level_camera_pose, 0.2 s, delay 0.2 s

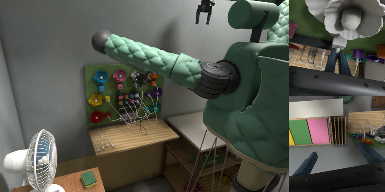R 447 23 1575, 0 100 0, -83 0 -56, 110. L -14 527 1483, -26 79 56, 91 0 41, 10. Base. Camera 906, 2 38 92, 100 -5 0
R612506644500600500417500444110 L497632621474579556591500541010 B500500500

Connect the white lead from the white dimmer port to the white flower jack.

L495632623474578557591500541000
